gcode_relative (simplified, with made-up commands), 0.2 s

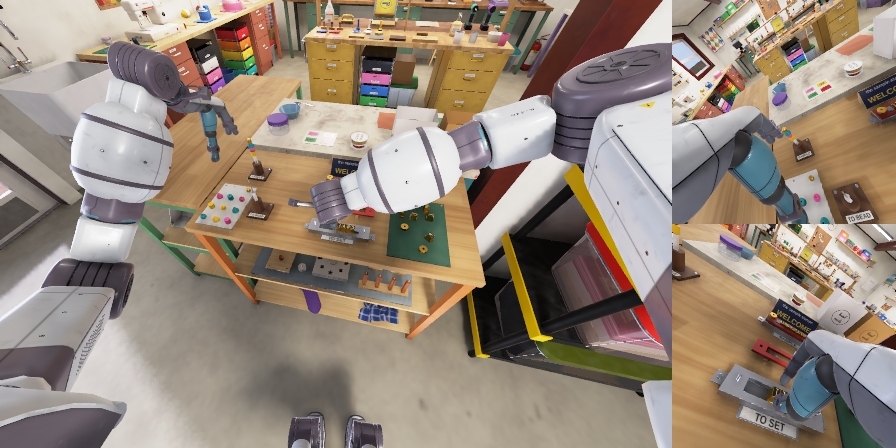R 639 29 899, 3 0 -100, 97 -25 3, 8, tips 22 38 153, 24 77 155, 9 55 79. L 763 381 1098, 0 0 -100, -100 0 0, 119, tips 21 13 152, 30 -130 154, 6 -130 154. Base. Camera 167 4 1478, 62 4 -79, 6 -100 0

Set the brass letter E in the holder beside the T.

T1 G91 G1 X3.6 Y-12.5 Z11.4 A-0.2 B0.4 C-12.8 S9.4
T1 M100 (index) -0.5 1.4 0.0
T1 M100 (middle) 0.0 -0.8 4.7
